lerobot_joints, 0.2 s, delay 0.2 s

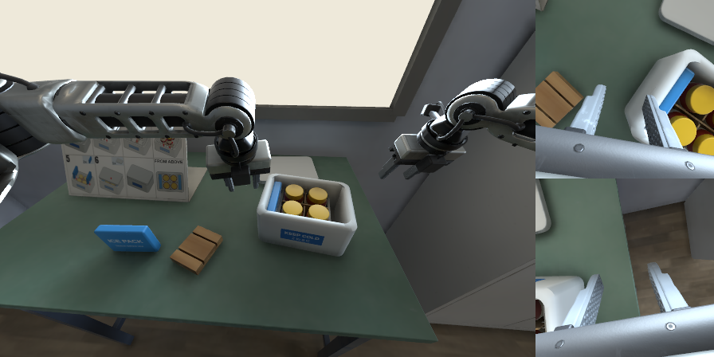R joints 96 61 -90 102 -99 78 39, 513 -297 153, 35 2 -94, 5 -100 -1, 54. L joints 100 31 -92 115 -101 92 98, 432 88 162, 34 7 -94, 24 -97 2, 46. Torso joints 375. Base. Camera 125 6 439, 77 6 -64, 8 -100 0
{"right_j1.pos": 95.9, "right_j2.pos": 61.3, "right_j3.pos": -90.3, "right_j4.pos": 102.1, "right_j5.pos": -98.8, "right_j6.pos": 77.8, "right_j7.pos": 39.0, "right_grip.pos": 49, "left_j1.pos": 100.2, "left_j2.pos": 30.9, "left_j3.pos": -91.5, "left_j4.pos": 115.1, "left_j5.pos": -100.8, "left_j6.pos": 91.7, "left_j7.pos": 98.2, "left_grip.pos": 41, "t1.pos": 375.3, "forward.pos": 0.0, "left.pos": 0.0, "turn_left.pos": 0.0}

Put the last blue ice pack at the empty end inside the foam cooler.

{"right_j1.pos": 95.2, "right_j2.pos": 61.4, "right_j3.pos": -89.5, "right_j4.pos": 100.3, "right_j5.pos": -98.8, "right_j6.pos": 77.3, "right_j7.pos": 36.0, "right_grip.pos": 49, "left_j1.pos": 100.6, "left_j2.pos": 39.5, "left_j3.pos": -91.5, "left_j4.pos": 120.8, "left_j5.pos": -98.7, "left_j6.pos": 96.8, "left_j7.pos": 111.0, "left_grip.pos": 41, "t1.pos": 375.9, "forward.pos": -0.2, "left.pos": 0.0, "turn_left.pos": 0.0}
